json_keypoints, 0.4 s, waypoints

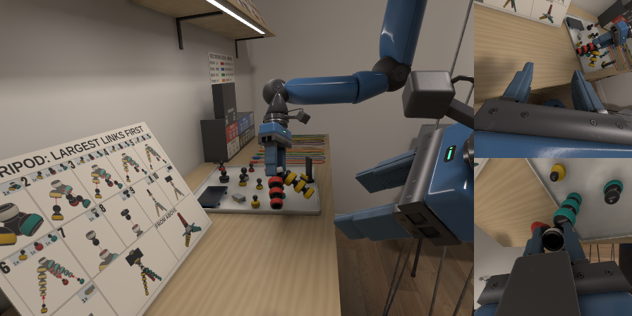R 472 -116 926, 13 46 -88, -59 -68 -44, 33. L 447 304 1026, 44 -75 -50, -62 -65 43, 60. Base. Camera 589 593 1167, -3 -96 -26, -100 5 -8
{"right": {"points": [456.0, -171.0, 1031.3, 487.3, -98.3, 937.3, 455.8, -134.4, 914.0]}, "left": {"points": [394.1, 394.0, 1085.3, 421.7, 278.1, 1042.8, 471.4, 330.0, 1008.3]}, "base": [0.0, 0.0, 0.000]}

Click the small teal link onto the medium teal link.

{"right": {"points": [457.4, -171.3, 1034.1, 477.3, -109.4, 932.7, 465.3, -122.9, 924.1]}, "left": {"points": [397.6, 393.7, 1084.3, 425.0, 277.9, 1041.7, 474.6, 329.7, 1007.1]}, "base": [0.7, -0.6, 0.001]}
